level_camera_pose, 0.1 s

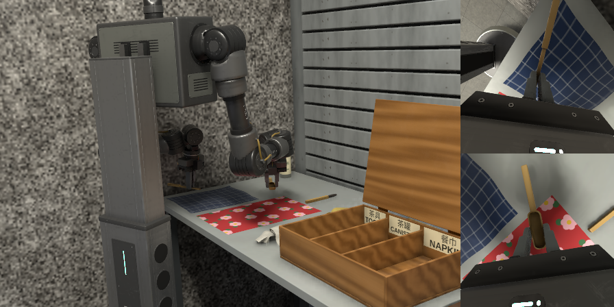R 133 560 2034, 0 91 41, 100 0 -1, 25. L -190 556 2060, -11 99 8, 58 0 81, 6. Base. Camera 639, -1 21 98, 100 6 0
R533640758500591541600500499025 L452639765489599508558500581006 B500500500

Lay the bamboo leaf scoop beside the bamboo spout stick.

R533640758500591541600500499000 L454640765489599508561500579000
